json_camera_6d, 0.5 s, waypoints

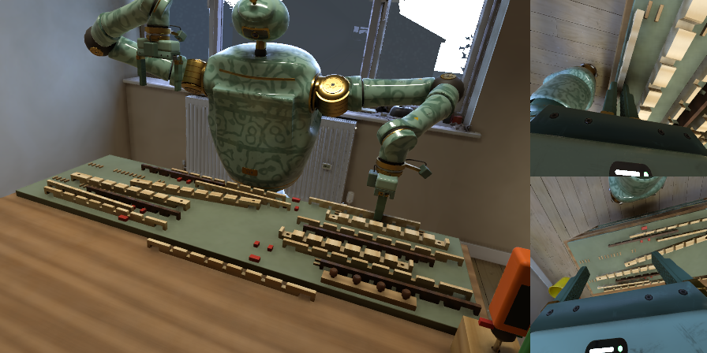R -305 -269 998, -8 92 39, 93 21 -30, 110. L 298 99 902, -8 92 39, -36 34 -87, 7. Base. Camera 1231, 8 -92 -39
{"right": {"position": [-0.305, -0.269, 0.998], "rotation": [0.358, -0.341, 0.869, 0.931, 0.209, -0.301], "gripper": 0.110}, "left": {"position": [0.298, 0.099, 0.902], "rotation": [0.931, 0.207, -0.300, -0.356, 0.342, -0.870], "gripper": 0.007}, "base": [0.000, 0.000, 0.000]}

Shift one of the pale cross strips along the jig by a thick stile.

{"right": {"position": [-0.292, -0.245, 0.987], "rotation": [0.504, -0.304, 0.808, 0.860, 0.262, -0.438], "gripper": 0.036}, "left": {"position": [0.298, 0.097, 0.902], "rotation": [0.931, 0.208, -0.299, -0.355, 0.343, -0.870], "gripper": 0.019}, "base": [0.000, 0.000, 0.000]}
